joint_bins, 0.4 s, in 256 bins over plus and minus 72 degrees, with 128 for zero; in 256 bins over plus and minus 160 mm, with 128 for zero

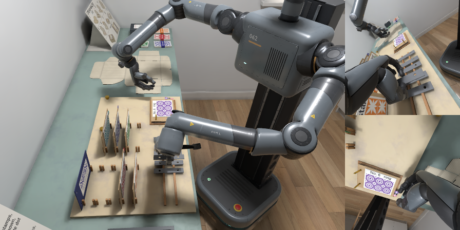R joints 20 91 -42 93 118 -91 55, 350 -430 110, -61 73 -30, 12 -29 -95, 14, tips 17 32 123, 25 62 124, 6 62 124, -13 40 66. L joints 57 27 -56 77 94 -74 -64, 548 -30 76, -1 0 -100, 39 92 0, 8, tips 17 -29 107, 25 -61 109, 6 -45 63, -14 -43 56. Torso joints 637. Base. Camera 924 459 814, -48 -59 -65, -80 60 3

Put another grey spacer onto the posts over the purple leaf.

132 142 136 150 121 147 140 39 128 128 128 128 128 128 128 128 128 128 128 128 129 116 120 137 117 137 149 0 128 128 128 128 128 128 128 128 128 128 128 128 129 128 128 128
